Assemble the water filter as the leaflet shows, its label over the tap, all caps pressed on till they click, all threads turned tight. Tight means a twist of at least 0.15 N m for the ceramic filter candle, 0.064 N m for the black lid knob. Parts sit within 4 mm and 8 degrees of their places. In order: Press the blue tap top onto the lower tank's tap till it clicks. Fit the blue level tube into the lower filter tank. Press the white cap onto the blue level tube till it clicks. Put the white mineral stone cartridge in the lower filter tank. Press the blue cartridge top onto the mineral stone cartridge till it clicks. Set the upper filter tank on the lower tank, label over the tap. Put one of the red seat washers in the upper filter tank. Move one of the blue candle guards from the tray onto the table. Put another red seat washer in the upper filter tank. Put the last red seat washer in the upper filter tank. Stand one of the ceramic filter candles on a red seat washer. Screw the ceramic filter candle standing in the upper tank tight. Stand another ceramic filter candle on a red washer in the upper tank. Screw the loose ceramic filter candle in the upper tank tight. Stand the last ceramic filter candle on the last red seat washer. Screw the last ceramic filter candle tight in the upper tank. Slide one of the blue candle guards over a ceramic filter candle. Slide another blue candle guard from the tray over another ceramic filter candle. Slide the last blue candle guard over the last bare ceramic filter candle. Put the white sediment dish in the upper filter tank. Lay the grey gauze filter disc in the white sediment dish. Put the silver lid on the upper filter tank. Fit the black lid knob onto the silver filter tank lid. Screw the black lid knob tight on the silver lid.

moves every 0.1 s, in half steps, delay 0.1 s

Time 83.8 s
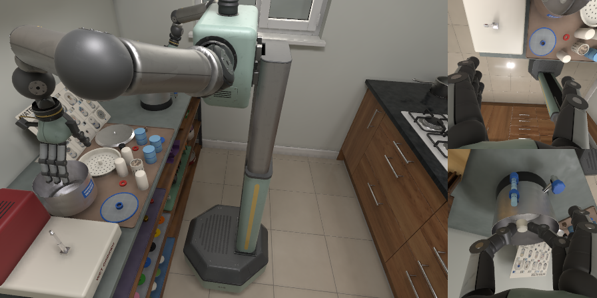C541 R416670640469590470566497425014t500483645i523578645m500515646r477586642e493576616 L397624383500600500512500599126t500576645i523426647m500426647r477426647e456537341

Rt500509496m500486494
R503498498
hold
hold
R500506497500498500500
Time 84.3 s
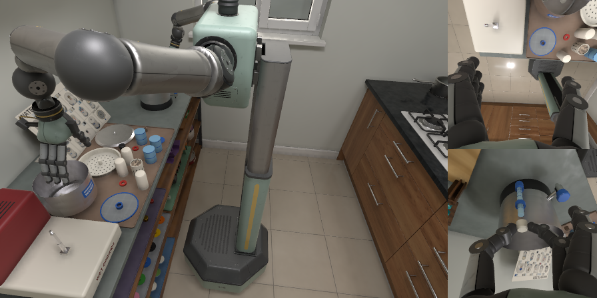C541 R416673643469590471566498425014t500483644i523578645m500515646r477586642e490577615 L397624383500600500512500599126t500576645i523426647m500426647r477426647e456537341

R498516497
R498522497499500498500
R499522496
R502520496
R502518496
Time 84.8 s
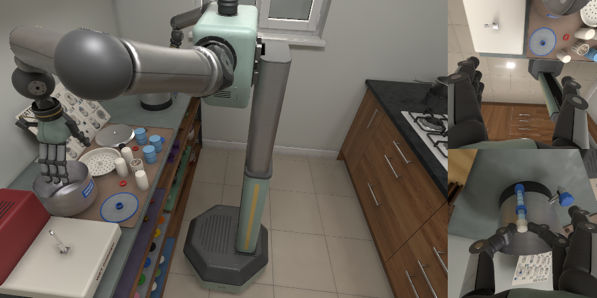C541 R415678643470591470566497425014t500483644i523578645m500515646r477586642e486580614 L397625383500600500512500599126t500576645i523426647m500426647r477426647e456537341

R502514496
R503514498
R503514498t500511496m500483493
R502512499t500513496m500480492
R503512500t500515495m500477490
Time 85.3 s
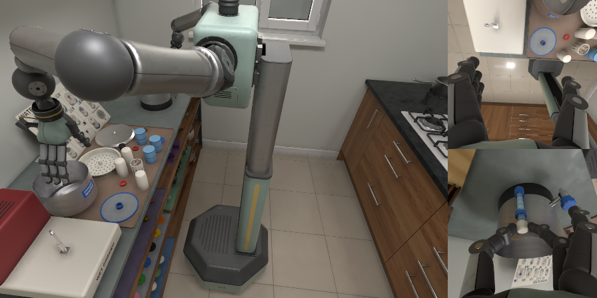C541 R415681642469590470566497425014t500483644i523578645m500515646r477586642e485581614 L397625383500600500512500599126t500576645i523426647m500426647r477426647e456537341

Rt500517493m500474488
Rt500518492m500471486
Rt500519492m500470485
hold
R503504498
R503502498
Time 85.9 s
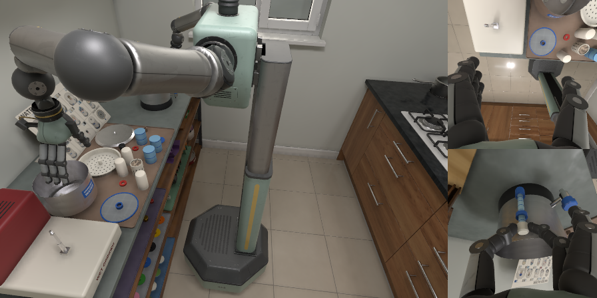C541 R415681642470590470566497425012t500484644i523578645m500515645r477586642e485582613 L397625383500600500512500599126t500576645i523426647m500426647r477426647e456537341

R504496499
R504492499
R503490498
R503490498t500514495i500499500m500477490
R503492498t500508498m500486495r500502499
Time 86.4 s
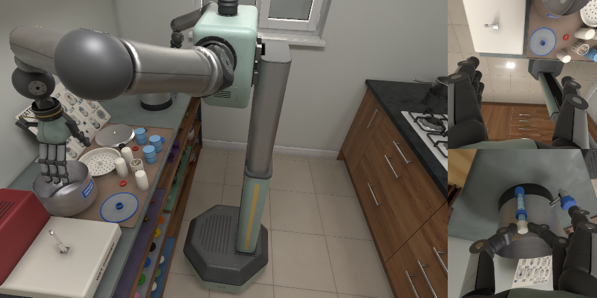C541 R415680642470591470566497425013t500484644i523578645m500514646r477586642e486581614 L397624384500600500512500599126t500576645i523426647m500426647r477426647e456537341

Rt500508497
R500496497i500501500
hold
hold
hold
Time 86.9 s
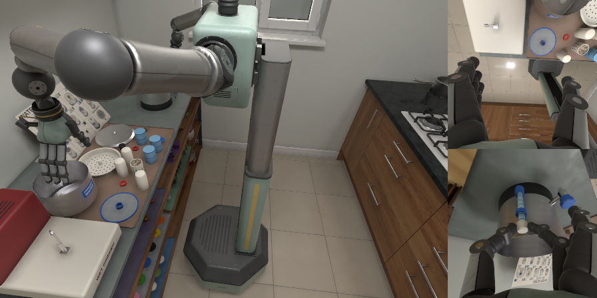C541 R415679642470591470566497425014t500483645i523578645m500515646r477588641e486580614 L397624383500600500512500599126t500576645i523426647m500426647r477426647e456537341

hold
R505496497
hold
hold
hold
R502502496t500513495i500501500m500479491r500501499
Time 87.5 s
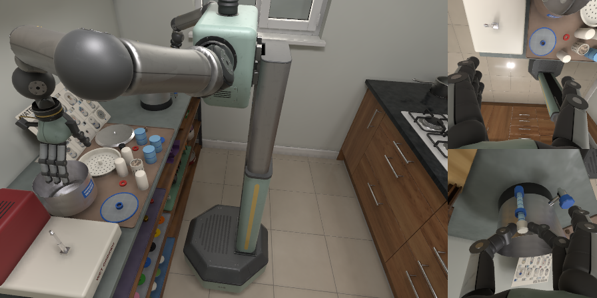C541 R416679642470591470566497425014t500483645i523578645m500515646r477588641e486580614 L397624383500600500512500599126t500576645i523426647m500426647r477426647e456537341

R502504496t500511496m500483493
Rt500504499i500499500m500494498r500501500
Rt500499500i500499500m500501500
Rm500501500r500499501
Rt500499500m500501500
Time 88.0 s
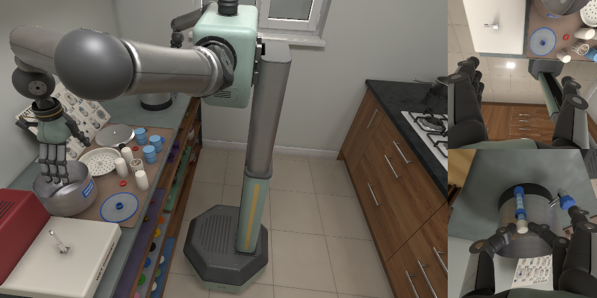C541 R416680642470591470566497425016t500482645i523577645m500516647r477589640e486581614 L397624383500600500512500599126t500576645i523426647m500426647r477426647e456537341

Rt500499500m500501500
Rt500497500m500503500
Rt500494500i500508496m500506500r500505497
Rt500494500i500516491r500506496
Rt500496500i500519489r500511491
R502496499i500515490r500509493
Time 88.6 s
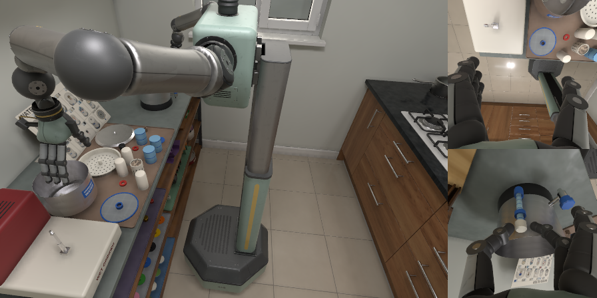C541 R416680642470591470566497425027t500477645i523584642m500521647r477590639e486581614 L397624383500600500512500599126t500576645i523426647m500426647r477426647e456537341

Ri500510492r500506495
R502496499i500505495r500505496
R503484498i500507494
R502470496
R503462498r500504497
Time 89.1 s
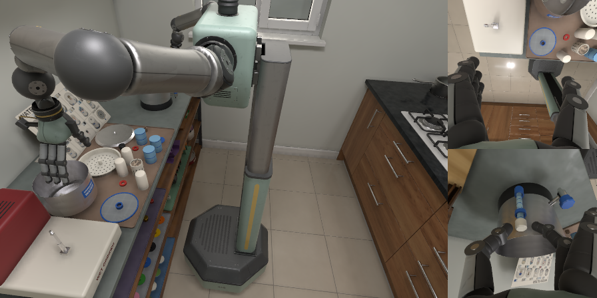C541 R416679642470591470566497425030t500475645i523598633m500523647r477597634e487580614 L397624383500600500512500599126t500576645i523426647m500426647r477426647e456537341

R502464499i500502498r500504496
R502478499
Rr500503497
hold
hold
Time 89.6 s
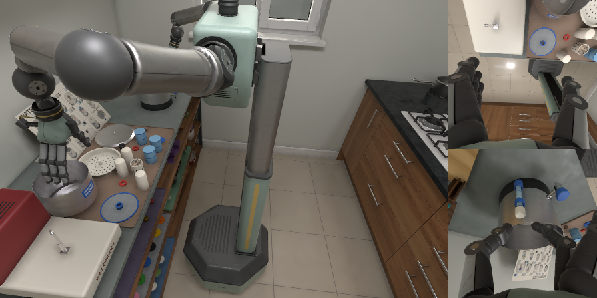C541 R416672642470591470566497425030t500475645i523603629m500523647r477602630e488577615 L397624383500600500512500599126t500576645i523426647m500426647r477426647e456537341

hold
Rt500493502i500496503m500508502r500496503
Rt500476505i500487510m500524504r500487510
Rt500463504i500478515m500536503r500478515
Rt500459499i500476514m500543498r500476514
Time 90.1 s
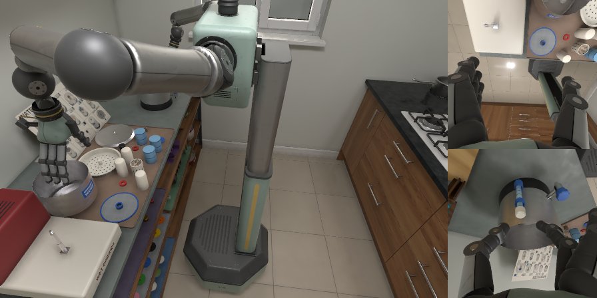C541 R416672642470591470566497425055t500464649i523596635m500536650r477596635e488578615 L397624383500600500512500599126t500576645i523426647m500426647r477426647e456537341

Rt500469496i500482509
Rt500480495m500518496
Rt500488496r500496502
hold
R503496493t500498499i500497501m500499500r500497501
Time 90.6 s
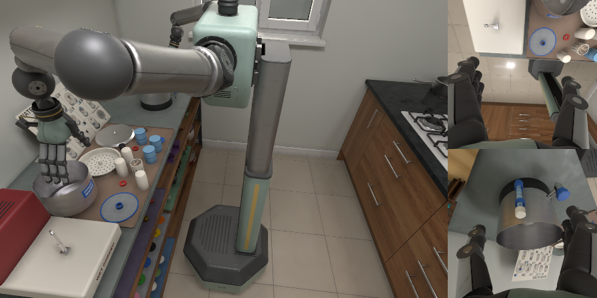C541 R416672642470591470566497425126t500427646i523575646m500574647r477575646e488578615 L397624383500600500512500599126t500576645i523426647m500426647r477426647e456537341

R501494484500502500500t500504499i500493500m500495499r500494500
R502492472502504499500t500508500i500490501m500492500r500491500
R502488447503510498500t500510500i500489500m500490500r500490500
R499482420503514498500t500510500i500490500m500490500r500490500
R500478397504518495500t500508500i500490500m500489500r500489500
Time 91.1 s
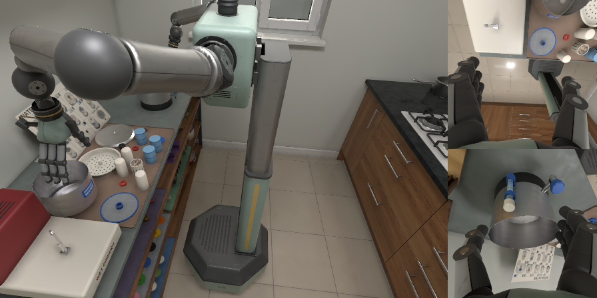C541 R415671634470591473562497421112t500434645i523563647m500564647r477564647e495576616 L397624384500600500512500599126t500576645i523426647m500426647r477426647e456537341

R499476385505520494500t500507499i500489499m500490499r500490499
R496474377505520494500t500506500i500489500m500490500r500489500
R495476379503520493500t500506500i500489500m500489500r500489500
R495482379503520493500t500507499i500494500m500489500r500489500
R498488379503520493500t500509500i500495500m500496500r500495500
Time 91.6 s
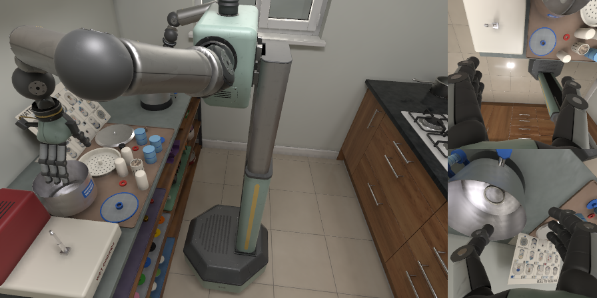C541 R414665602471594483545498411087t500443646i523547647m500548647r477548647e505574617 L397624383500600500512500599126t500576645i523426647m500426647r477426647e456537341

R497492377503520493500t500509500i500496500m500496500r500496500e450502499
R498500379501520492500t500510500e431500495
R496504380503520493500t500505500i500495500m500495500r500495500
R497510382504520492500t500499500i500499500m500499500r500499500
R498518379501520492500t500500499m500499500
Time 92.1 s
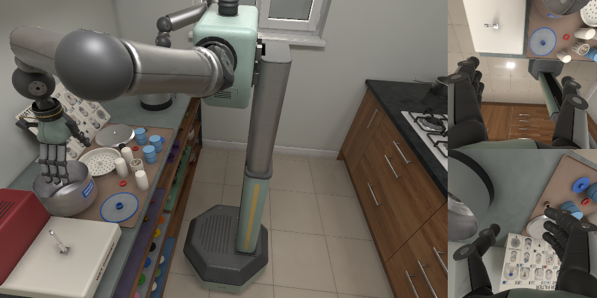C541 R412665569475596492527499404070t500454645i523542647m500542647r477541647e491574615 L397625383500600500512500599126t500576645i523426647m500426647r477426647e456538341

R498524379501520492500i500499500r500501500
R497524382501522492500t500513499i500493500m500493500r500494500
R498526376501522492500t500501500i500501500m500501500r500501500e371520429
R496526377499522491500t500503500i500500499m500499500r500499500e377516413
R496526380499520491500t500498500i500504500m500503500r500503500e383500401
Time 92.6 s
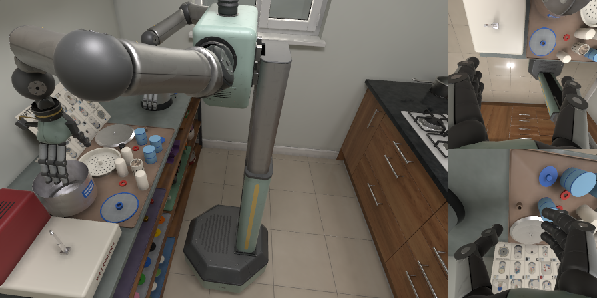C541 R411672536482598498508499400063t500458645i523539647m500539647r477539647e459580602 L397625383500600500512500599126t500576645i523426647m500426647r477426647e456537341

R498528379500520493500i500502500e387490386
R499526381501522492500e401494381
R500526382499522491500e419494379
R499526381499520491500e434506375
R498526384499520491500e452526380
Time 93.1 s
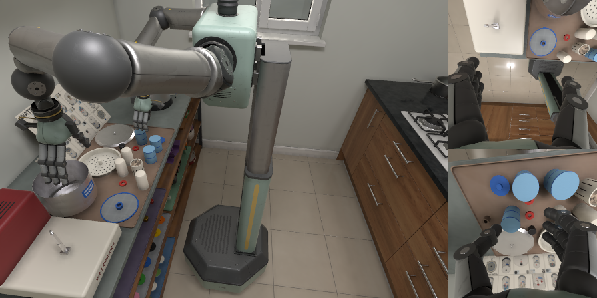C541 R409680503489599501487500401067t500457645i523542646m500541647r477541647e430579571 L397625383500600500512500599126t500576645i523426647m500426647r477426647e456537341

R500528382497520492500e461514376
R498528384497520492500e472512378
R496524387498520494500e485522386
R500522400498518494500
R500518417497516495500
